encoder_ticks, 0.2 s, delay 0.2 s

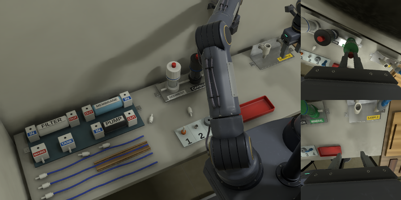R joints -41 12 -50 115 -13 55 -1, 371 -273 223, 0 0 -100, 0 -100 0, 60. L joints -25 63 15 56 -30 77 64, 550 -80 194, 0 0 -100, 34 -94 0, 17. Torso joints 568. Base. Camera -337 638 1281, 55 -24 -80, -41 -91 0
1578,2188,1479,3355,1905,2676,2036,60,1758,2761,2214,2680,1702,2921,2781,17,568,0,0,2048

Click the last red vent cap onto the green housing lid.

1578,2188,1479,3355,1905,2676,2036,60,1759,2762,2214,2684,1702,2916,2782,0,568,0,0,2048
